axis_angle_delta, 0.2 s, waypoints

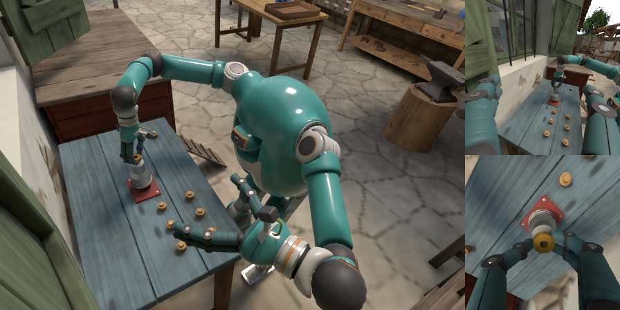R 509 -139 169, 3 1 -100, 71 71 3, 26, tips 0 -21 145, 12 22 147, -12 22 146. L 471 359 452, 35 -93 -7, -93 -36 2, 126, tips 0 75 145, 12 -74 147, -12 -74 147. Base. Camera 612 625 852, -41 -61 -68, -86 51 6

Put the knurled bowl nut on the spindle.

right position: 0.0 0.0 -0.2; gripper: 1.1; thumb: 0.0 0.8 -0.3; index: 0.0 -0.7 -0.3; middle: 0.0 -0.6 -0.2
left position: 0.0 0.0 0.0
